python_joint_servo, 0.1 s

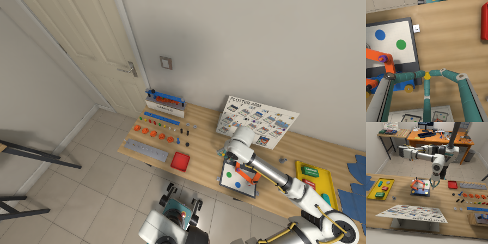R joints 121 42 -89 122 108 -94 21, 541 -103 900, 1 0 -100, 50 87 0, 12, tips 0 -11 199, 11 7 199, -12 7 199. Torso joints 179. Base. Camera 242 26 1678, 44 24 -87, 47 -88 0
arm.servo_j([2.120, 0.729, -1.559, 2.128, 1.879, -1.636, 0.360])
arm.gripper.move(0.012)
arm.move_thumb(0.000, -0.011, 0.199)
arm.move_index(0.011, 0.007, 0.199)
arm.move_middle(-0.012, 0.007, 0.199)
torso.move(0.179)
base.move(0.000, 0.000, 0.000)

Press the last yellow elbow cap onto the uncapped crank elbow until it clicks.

arm.servo_j([2.167, 0.897, -1.535, 2.190, 1.937, -1.704, 0.269])
arm.gripper.move(0.000)
arm.move_thumb(0.000, 0.001, 0.195)
arm.move_index(-0.006, -0.004, 0.192)
arm.move_middle(0.005, -0.002, 0.192)
